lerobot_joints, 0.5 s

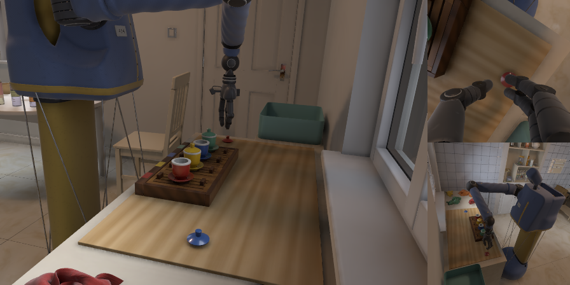R joints 98 9 -111 114 -69 0 83, 573 104 110, -1 0 -100, -35 94 0, 23, tips 0 -23 177, 15 22 178, -15 22 178. Torso joints 755. Base. Camera 761 -1347 475, -16 94 -30, 98 18 4
{"j1.pos": 98.2, "j2.pos": 8.8, "j3.pos": -111.3, "j4.pos": 113.9, "j5.pos": -68.7, "j6.pos": -0.3, "j7.pos": 83.1, "grip.pos": 15, "thumb_x.pos": 0.0, "thumb_y.pos": -23.4, "thumb_z.pos": 177.2, "index_x.pos": 15.2, "index_y.pos": 21.8, "index_z.pos": 178.4, "middle_x.pos": -15.2, "middle_y.pos": 22.0, "middle_z.pos": 178.3, "t1.pos": 755.0, "forward.pos": 0.0, "left.pos": 0.0, "turn_left.pos": 0.0}

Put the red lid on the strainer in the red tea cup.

{"j1.pos": 96.2, "j2.pos": 5.7, "j3.pos": -111.3, "j4.pos": 110.2, "j5.pos": -68.3, "j6.pos": -1.5, "j7.pos": 82.7, "grip.pos": 15, "thumb_x.pos": 0.0, "thumb_y.pos": -23.0, "thumb_z.pos": 177.2, "index_x.pos": 15.2, "index_y.pos": 21.7, "index_z.pos": 178.4, "middle_x.pos": -15.2, "middle_y.pos": 22.0, "middle_z.pos": 178.3, "t1.pos": 755.1, "forward.pos": 0.0, "left.pos": 0.0, "turn_left.pos": 0.0}
